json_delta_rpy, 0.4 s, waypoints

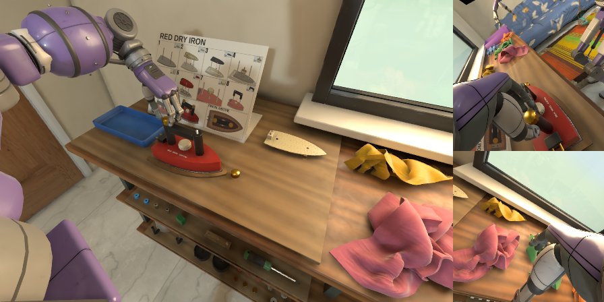R 462 -202 218, 0 0 -100, 100 0 0, 96, tips 15 -12 123, 21 106 124, 4 106 125, -13 107 122. L 419 486 148, 1 0 -100, -18 98 0, 33, tips 15 -22 125, 24 -70 126, 6 -70 125, -10 -41 66. Base. Head 41 43. Camera 175 54 459, 55 48 -68, 65 -76 0

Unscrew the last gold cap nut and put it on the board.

{"right": {"position": {"x": 0.1, "y": -0.2, "z": 0.1}, "rotation": {"roll": 0.0, "pitch": 0.1, "yaw": 0.0}}, "left": {"position": {"x": -0.4, "y": -0.6, "z": -0.2}, "rotation": {"roll": 0.1, "pitch": 0.3, "yaw": -52.2}, "grip": 0.21, "thumb": {"thumb_x": 0.0, "thumb_y": -7.0, "thumb_z": 0.0}, "index": {"index_x": 0.0, "index_y": 6.0, "index_z": 0.0}, "middle": {"middle_x": 0.0, "middle_y": 5.0, "middle_z": 0.0}, "ring": {"ring_x": 0.0, "ring_y": -0.2, "ring_z": -0.3}}, "base": {"forward": 0.0, "left": 0.2, "turn_left": 0.0}, "head": {"pan": -0.1, "tilt": 0.0}}
